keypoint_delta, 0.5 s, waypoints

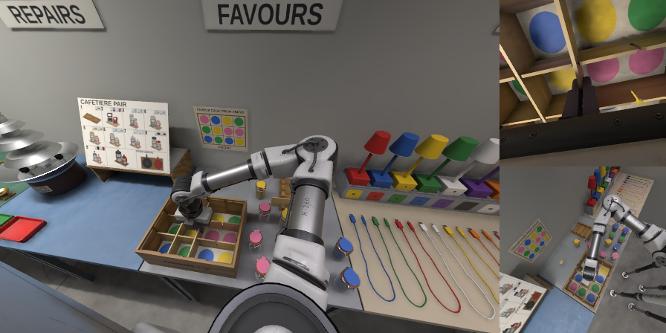R -184 590 304, 0 100 0, 99 0 -14, 3. Base. Camera 1413, 0 67 74, 100 0 0

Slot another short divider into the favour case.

R500511500475499504525499497 B500500500
